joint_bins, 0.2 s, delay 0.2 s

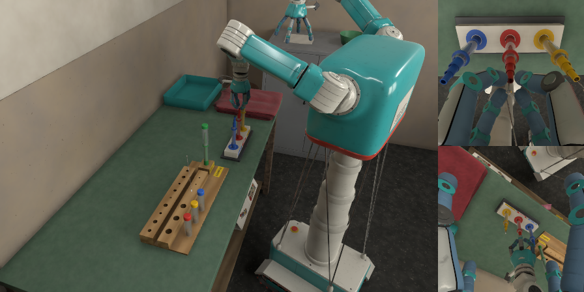R joints 113 51 -67 103 122 -101 -19, 359 -110 477, 0 0 -100, -19 98 0, 126, tips 0 -73 123, 72 0 123, 0 72 123, -72 0 123. L joints 109 37 -114 94 -64 56 40, 460 109 211, -1 -1 -100, 91 -42 0, 16, tips 0 15 124, 14 0 123, 0 -15 124, -15 0 124. Torso joints 506. Base. Camera -255 1131 903, 51 -63 -59, -78 -63 -1

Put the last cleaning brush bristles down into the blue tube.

128 127 128 128 128 128 128 255 128 128 128 128 128 128 128 128 128 128 128 128 135 141 131 136 132 136 124 33 128 128 128 128 128 128 128 127 127 128 128 128 128 128 128 128
